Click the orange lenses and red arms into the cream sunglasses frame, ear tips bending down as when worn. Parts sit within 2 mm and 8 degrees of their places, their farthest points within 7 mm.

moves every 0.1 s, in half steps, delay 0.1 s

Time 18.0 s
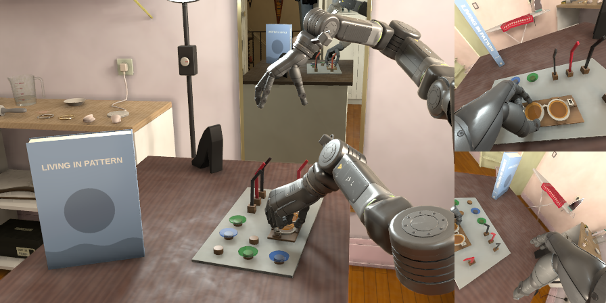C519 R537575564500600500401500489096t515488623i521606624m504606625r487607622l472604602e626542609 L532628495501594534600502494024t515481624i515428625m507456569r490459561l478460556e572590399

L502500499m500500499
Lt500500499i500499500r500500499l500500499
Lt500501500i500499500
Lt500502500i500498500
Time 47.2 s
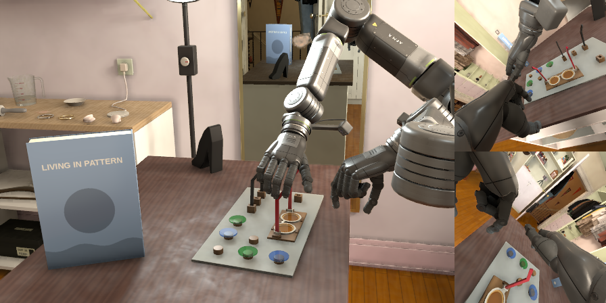C519 R530604482476595479474473407000t564596580i523581605m505584611r487578606l468569591e580520569 L563607473483598501598517494030t515484625i515422626m507456574r491460566l479461559e570557397

R508470497e513486502
R506480498
hold
hold
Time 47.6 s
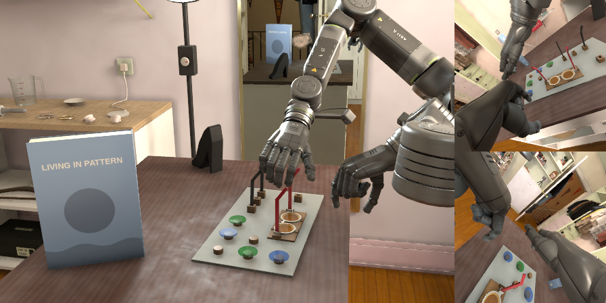C519 R531600482477595479473473408000t564596580i523581605m505584611r487578606l468569591e583518569 L563607473483598501598517494030t515484625i515422626m507456574r491460566l479461559e570557397

hold
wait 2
R506500511
R510500526
R520500554500502500500
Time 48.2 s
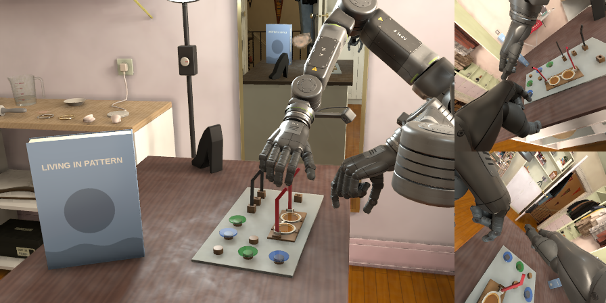C519 R532600484477595479473473407000t564596580i523581605m505584611r487578606l468569591e584518571 L563607473483598501598517494030t515484625i515422626m507456574r491460566l479461559e570557397

R529500579
R537500601500504500500
R537506608
R528534594
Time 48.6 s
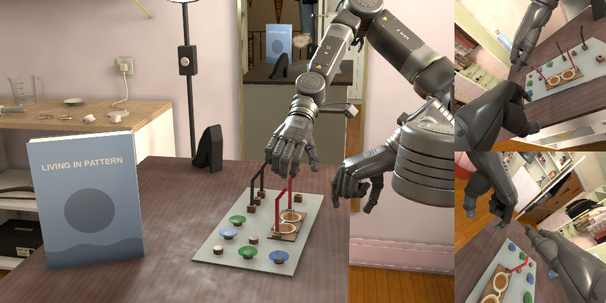C519 R537600499476595479472472408000t564596580i523581605m505584611r487578606l468569591e596520585 L563607473483598501598517494030t515484625i515422626m507456574r491460566l479461559e570557397

R514568567
R499592537
R489592517
R489570504
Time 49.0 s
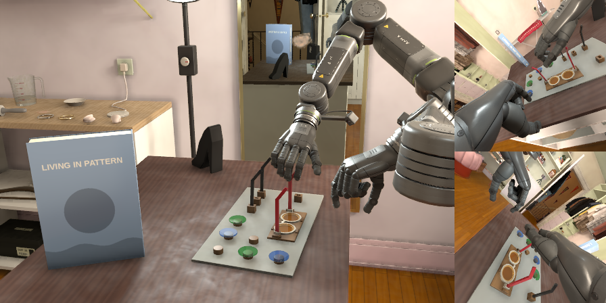C519 R538616511477595479472473408000t564596580i523581605m505584611r487578606l468569591e595532593 L563607473483599501598517494030t515484625i515422626m507456574r491460566l479461559e570557397

R494546502500502500500
R497528499
R500520500
R499514498
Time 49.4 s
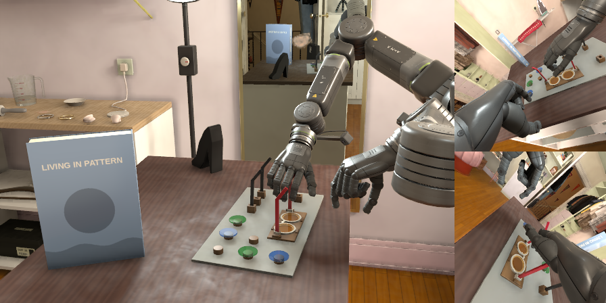C519 R537623512476595479471473408000t564596580i523581605m505584611r487578606l468569591e592539594 L563607473483598501598517494030t515484625i515422626m507456574r491460566l479461559e570557397

R499512498
R499512498
R498514501
hold
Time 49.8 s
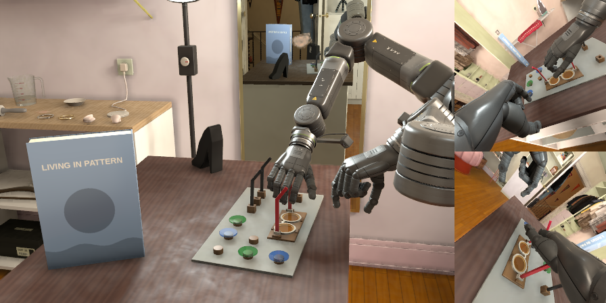C519 R537624511476595479471473408000t564596580i523581605m505584611r487578606l468569591e591539594 L564607473483598501598517494030t515484625i515422626m507456574r491460566l479461559e570557397

hold
hold
R497520499
R497528499
R496536499
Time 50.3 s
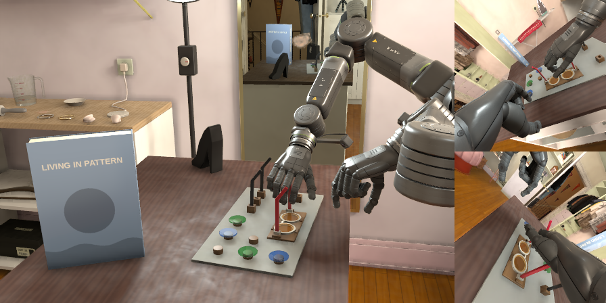C519 R537624511476595480471473408000t564596580i523581605m505584611r487578606l468569591e590539594 L564607473483598501598517494030t515484625i515422626m507456574r491460566l479461559e570557397

R494542502
R495544504
hold
R496534506
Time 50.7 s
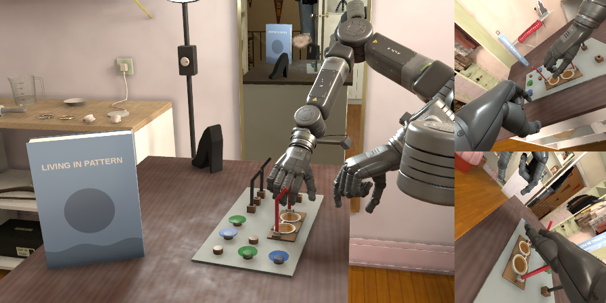C519 R537624511476595480471473408000t564596580i523581605m505584611r487578606l468569591e590540593 L564607473482598501598518494030t515484625i515422626m507456574r491460566l479461559e570557397

R498522507
R501510504
R503498501
R506486498
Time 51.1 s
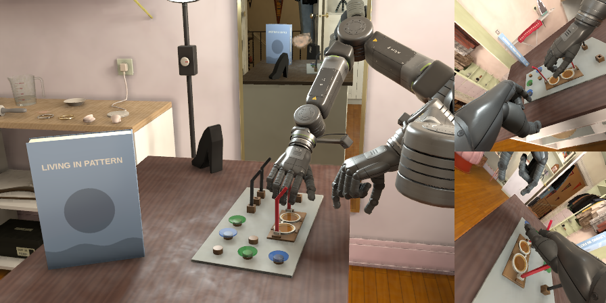C519 R537624511477595481470474408000t564596580i523581605m505584611r487578606l468569591e591538593 L563607473483598501598517494030t515484625i515422626m507456574r491460566l479461559e570557397

R508472497
R511446496
R514420493
R516408492
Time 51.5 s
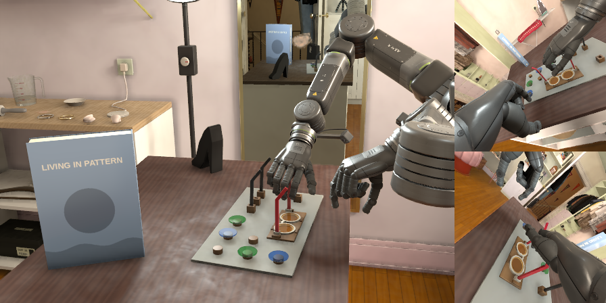C519 R538617511476595479471473408000t564596580i523581605m505584611r487578606l468569591e595531592 L563607473483598501598517494030t515484625i515422626m507456574r491460566l479461559e570557397

R514410493
R513430495
R509454497
R504478499
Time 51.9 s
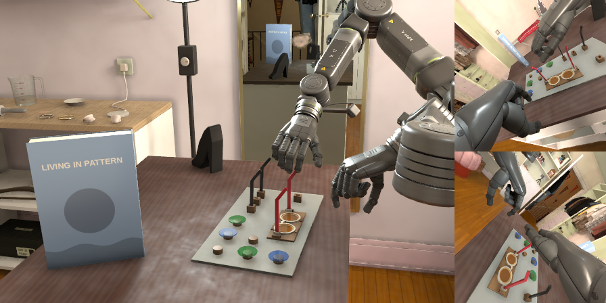C519 R540602510476595479471473408000t564596580i523581605m505584611r487578606l468569591e602520589 L563607473483598501598517494030t515484625i515422626m507456574r491460566l479461559e570557397

hold
hold
hold
hold
